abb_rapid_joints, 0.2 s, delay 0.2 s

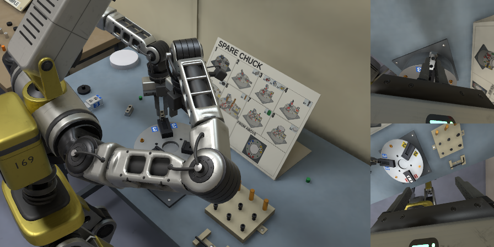R joints 127 60 -92 125 -57 104 -112, 300 -219 318, 0 0 -100, 0 -100 0, 110. L joints 98 32 -107 105 -78 68 -48, 400 71 106, -9 -18 -98, 89 -45 0, 14. Torso joints 414. Base. Camera -136 -853 1032, 41 61 -68, 82 -57 -1
T_ROB_R: MoveAbsJ [127.3,60.2,-92.2,124.7,-56.9,103.7,-111.8], vmax, fine, tool0;
T_ROB_R: g_MoveTo 110.0;
T_ROB_L: MoveAbsJ [98.1,32.5,-107.1,105.1,-77.8,68.1,-48.1], vmax, fine, tool0;
T_ROB_L: g_MoveTo 13.6;
Set_torso [414.2];
Set_base [0.0,0.0,0.0];

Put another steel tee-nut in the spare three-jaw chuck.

T_ROB_R: MoveAbsJ [127.3,60.3,-92.2,124.6,-57.0,103.7,-111.9], vmax, fine, tool0;
T_ROB_L: MoveAbsJ [101.3,27.7,-109.2,106.7,-81.6,70.9,-36.7], vmax, fine, tool0;
T_ROB_L: g_MoveTo 0.0;
